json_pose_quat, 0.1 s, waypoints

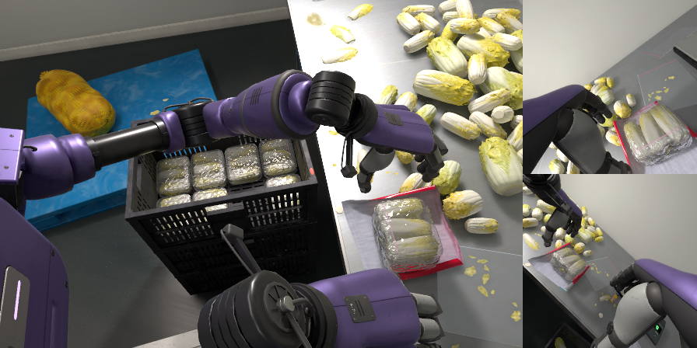R 662 -66 1114, 0 0 -100, 100 0 0, 168, tips 26 -19 216, 37 182 218, 7 183 219, -22 184 213, -49 181 180. L 908 249 1002, 6 -1 -100, -99 10 -6, 123, tips 26 -7 218, 36 -157 220, 7 -156 220, -21 -159 213, -49 -170 185. Camera 540 -203 1822, 5 57 -82, 96 -25 -11
{"right": {"position": [0.662, -0.066, 1.114], "rotation": [0.000, -0.707, -0.708, 0.000], "gripper": 0.168, "thumb": [0.026, -0.019, 0.216], "index": [0.037, 0.182, 0.218], "middle": [0.007, 0.183, 0.219], "ring": [-0.022, 0.184, 0.213], "little": [-0.049, 0.181, 0.180]}, "left": {"position": [0.908, 0.249, 1.002], "rotation": [0.020, -0.671, 0.741, -0.024], "gripper": 0.123, "thumb": [0.026, -0.007, 0.218], "index": [0.036, -0.157, 0.220], "middle": [0.007, -0.156, 0.220], "ring": [-0.021, -0.159, 0.213], "little": [-0.049, -0.170, 0.185]}}

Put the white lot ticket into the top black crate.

{"right": {"rotation": [-0.001, -0.707, -0.707, 0.000], "thumb": [0.026, -0.018, 0.216]}, "left": {"position": [0.894, 0.349, 0.994], "rotation": [0.004, -0.674, 0.739, -0.005], "gripper": 0.104, "thumb": [0.026, -0.015, 0.218], "index": [0.036, -0.146, 0.220], "middle": [0.007, -0.144, 0.219], "ring": [-0.022, -0.146, 0.213], "little": [-0.049, -0.162, 0.189]}}
